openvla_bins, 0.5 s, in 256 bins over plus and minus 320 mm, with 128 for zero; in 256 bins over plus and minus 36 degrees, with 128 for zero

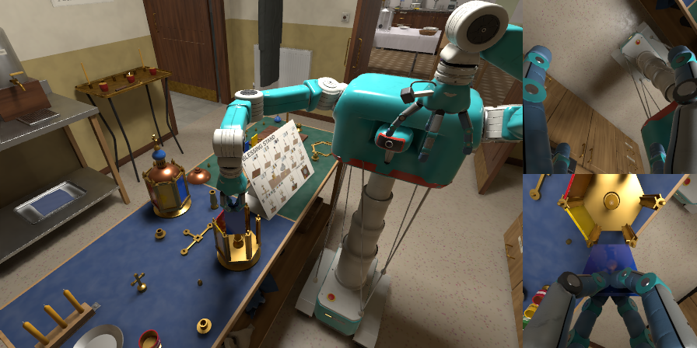R -80 96 782, -1 80 60, 76 40 -51, 3, tips 0 -8 123, 8 0 122, 0 8 123, -9 0 122. L 349 -71 568, 1 80 60, -86 -30 41, 126, tips 0 73 123, 73 0 123, 0 -73 123, -73 0 123. Base. Camera 1645, -1 -80 -60

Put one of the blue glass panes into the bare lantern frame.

128 131 131 128 128 128 0 128 128 128 128 128 128 128 128 128 128 128 128 128 128 128 128 128 128 255 128 128 128 128 128 128 128 128 128 128 128 128 128 128 128
